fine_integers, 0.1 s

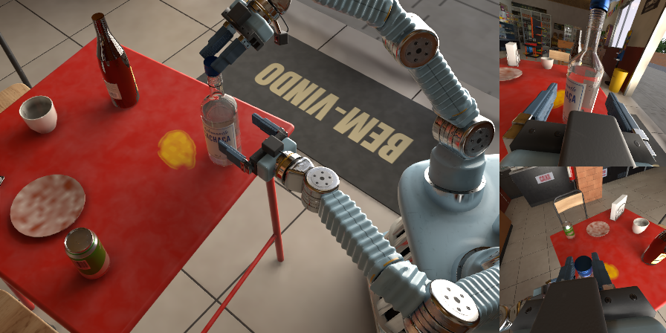R 680 -133 301, 76 46 -47, 52 -85 0, 34. L 637 -80 130, 69 -73 0, -73 -69 0, 94. Camera 608 662 1000, 1 -60 -80, -100 5 -5
67957,-13255,30093,-23836,-6682,-14369,3372,63736,-8007,12960,17417,-7518,17395,9400

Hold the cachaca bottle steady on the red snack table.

67455,-12988,30246,-23604,-7119,-14307,13,65227,-9888,12199,17363,-7579,17328,9400
